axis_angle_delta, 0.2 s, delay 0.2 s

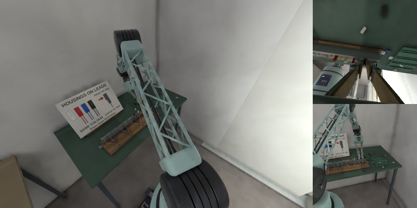R 680 -426 93, -64 2 -77, -1 -100 -2, 13. Camera 35 145 820, 49 -58 -65, -76 -64 0

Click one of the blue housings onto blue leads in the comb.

position: 0.0 0.0 1.4; rotation: -0.05 0.98 0.17 0.1; gripper: 1.4
